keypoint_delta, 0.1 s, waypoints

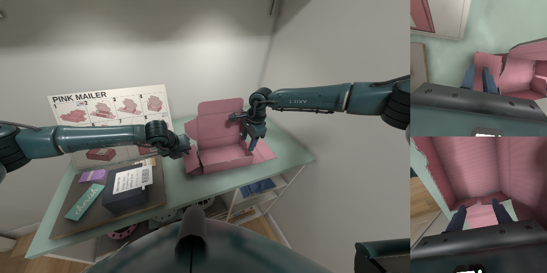R 184 423 419, 0 100 1, -23 -1 97, 58. L -89 442 378, 23 88 41, 95 -30 10, 18. Base. Camera 495, 0 68 74, 100 0 0

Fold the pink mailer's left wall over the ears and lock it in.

R502506499501500494499500502 L470488497511496499489504497 B500500500
